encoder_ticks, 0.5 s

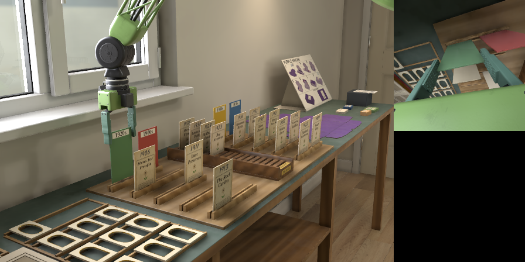R joints -7 59 87 0 34 22, 964 111 161, 0 0 -100, -25 -97 0, 89. Torso joints 816. Camera 326 1229 489, 33 -91 -24, -94 -34 -2
1968,2714,3040,2045,2438,2293,89,816

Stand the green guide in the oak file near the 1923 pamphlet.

1973,2627,3046,2046,2520,2288,87,816
